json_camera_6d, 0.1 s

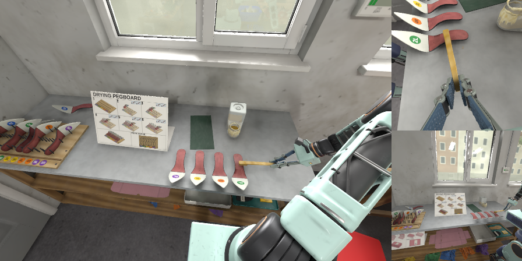R 396 167 803, -59 45 68, 7 -81 59, 13. Base. Head 6 49. Camera 762, 0 -66 -75
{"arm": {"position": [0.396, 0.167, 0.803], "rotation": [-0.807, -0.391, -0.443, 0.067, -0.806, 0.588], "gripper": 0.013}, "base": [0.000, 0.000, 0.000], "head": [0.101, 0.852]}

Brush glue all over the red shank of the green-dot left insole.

{"arm": {"position": [0.361, 0.164, 0.804], "rotation": [-0.808, -0.389, -0.443, 0.065, -0.805, 0.589], "gripper": 0.009}, "base": [0.000, 0.000, 0.000], "head": [0.098, 0.850]}
